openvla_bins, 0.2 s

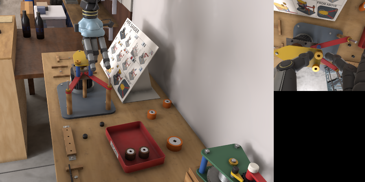R -196 -142 1246, -7 86 51, 44 48 -76, 33, tips 0 -29 176, 30 123 158, 0 27 178, -30 123 159. Camera 1572, 7 -86 -51

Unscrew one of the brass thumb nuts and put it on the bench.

128 128 128 123 190 165 54 128 128 128 128 128 128 128 128 128 128 128 128
